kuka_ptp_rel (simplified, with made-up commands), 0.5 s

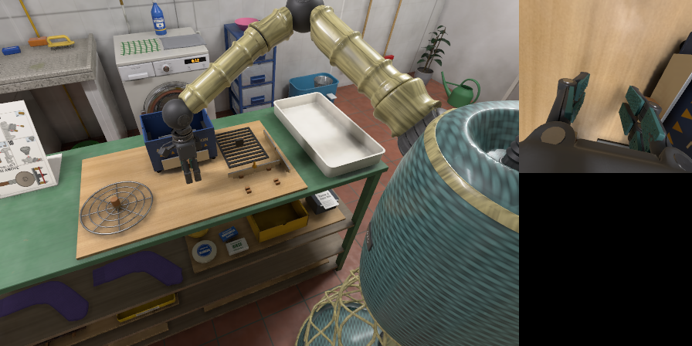R joints 120 42 45 104 -73 -63 14, 746 -250 69, 0 -1 -100, 57 -82 1, 60. Torso joints 638. Base. Camera 360 395 748, 16 -70 -69, -98 -22 1

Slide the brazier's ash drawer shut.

PTP_REL {A1 -0.09, A2 0.23, A3 -0.19, A4 -0.72, A5 0.22, A6 -0.04, A7 -0.98}
GRIP(59.9)
